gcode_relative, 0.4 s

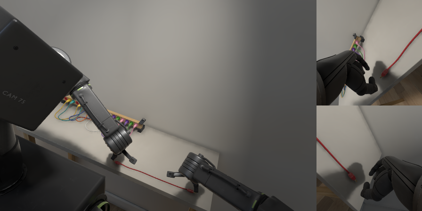R 475 -317 49, 1 -31 -95, 100 4 0, 10, tips 15 23 91, 14 56 92, 6 36 62, -8 34 55, -18 32 50. L 459 18 52, -1 34 -94, -100 -3 0, 11, tips 14 -23 91, 14 -56 92, 5 -37 62, -8 -34 55, -18 -33 50. Base. Camera -71 -261 647, 84 23 -50, 35 -92 16

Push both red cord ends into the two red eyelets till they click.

T1 G91 G1 X2.3 Y3.7 Z0.1 A-0.3 B0.2 C0.0 S10.4
T2 G91 G1 X2.3 Y3.7 Z-1.3 A-0.3 B0.2 C0.0 S10.6
M100 (base) 0.9 1.3 0.0
